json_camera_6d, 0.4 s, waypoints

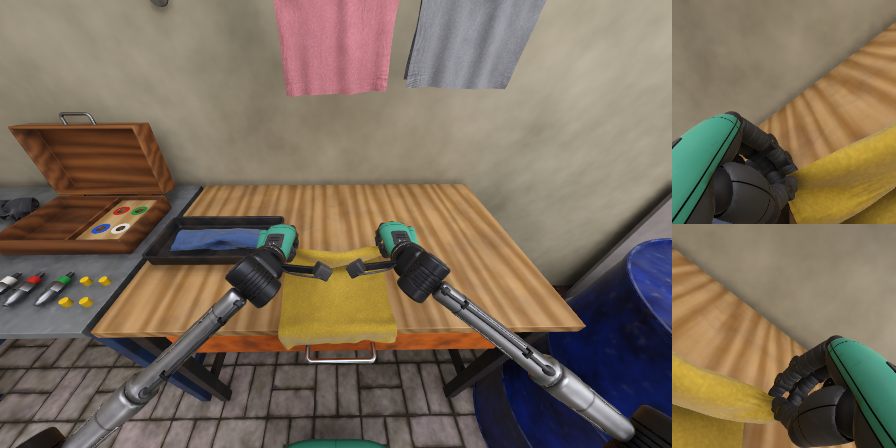R 117 61 566, 0 39 92, -1 -92 39, 0, tips 17 50 120, 23 59 126, 4 56 124, -12 53 122, -28 55 109. L -108 68 556, 0 40 92, 1 92 -40, 0, tips 17 -47 121, 22 -59 126, 5 -55 124, -12 -52 122, -27 -54 109. Base. Head 0 34. Camera 1311, 0 -75 -66
{"right": {"position": [0.117, 0.061, 0.566], "rotation": [-1.000, 0.012, -0.007, -0.013, -0.920, 0.392], "gripper": 0.000, "thumb": [0.017, 0.050, 0.120], "index": [0.023, 0.059, 0.126], "middle": [0.004, 0.056, 0.124], "ring": [-0.012, 0.053, 0.122], "little": [-0.028, 0.055, 0.109]}, "left": {"position": [-0.108, 0.068, 0.556], "rotation": [1.000, -0.009, 0.003, 0.009, 0.916, -0.402], "gripper": 0.000, "thumb": [0.017, -0.047, 0.121], "index": [0.022, -0.059, 0.126], "middle": [0.005, -0.055, 0.124], "ring": [-0.012, -0.052, 0.122], "little": [-0.027, -0.054, 0.109]}, "base": [0.000, 0.000, 0.000], "head": [-0.001, 0.601]}

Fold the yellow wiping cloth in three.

{"right": {"position": [0.117, 0.022, 0.579], "rotation": [-1.000, 0.011, -0.008, -0.013, -0.870, 0.493], "gripper": 0.000, "thumb": [0.019, 0.070, 0.109], "index": [0.020, 0.040, 0.117], "middle": [0.005, 0.050, 0.121], "ring": [-0.012, 0.053, 0.122], "little": [-0.028, 0.055, 0.109]}, "left": {"position": [-0.109, 0.023, 0.576], "rotation": [1.000, -0.008, 0.004, 0.009, 0.864, -0.503], "gripper": 0.000, "thumb": [0.019, -0.068, 0.109], "index": [0.020, -0.039, 0.117], "middle": [0.005, -0.050, 0.121], "ring": [-0.012, -0.053, 0.122], "little": [-0.027, -0.054, 0.109]}, "base": [0.000, 0.000, 0.000], "head": [-0.001, 0.601]}
